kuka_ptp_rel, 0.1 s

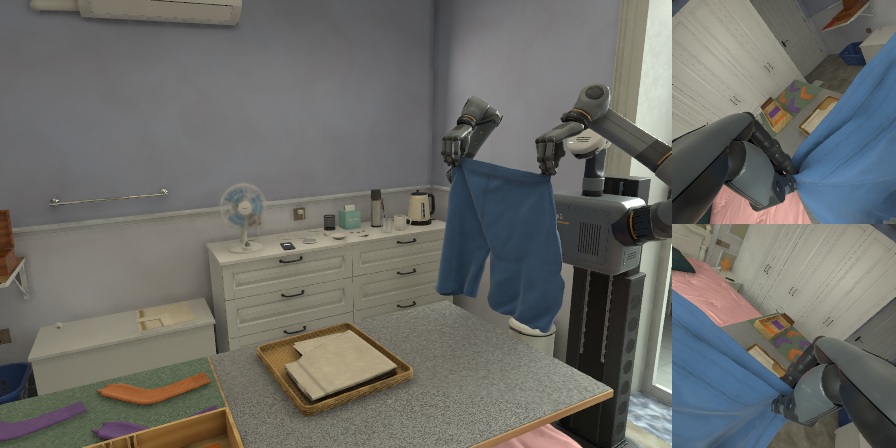R joints 91 89 -29 114 100 -98 47, 466 -233 1390, 14 6 -99, 98 13 14, 0, tips 16 37 124, 24 50 125, 6 49 125, -13 47 121. L joints 103 67 -38 111 93 -103 53, 473 100 1391, 12 -1 -99, -95 28 -12, 0, tips 16 -34 122, 23 -47 124, 6 -46 124, -13 -48 121. Torso joints 640. Base. Camera 1615 845 1541, -51 -83 -22, -85 53 -3

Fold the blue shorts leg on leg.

R: PTP_REL {A1 0.74, A2 0.74, A3 0.65, A4 0.70, A5 1.82, A6 -1.83, A7 0.66}
L: PTP_REL {A1 1.35, A2 1.13, A3 -0.27, A4 0.42, A5 3.46, A6 -0.45, A7 0.24}
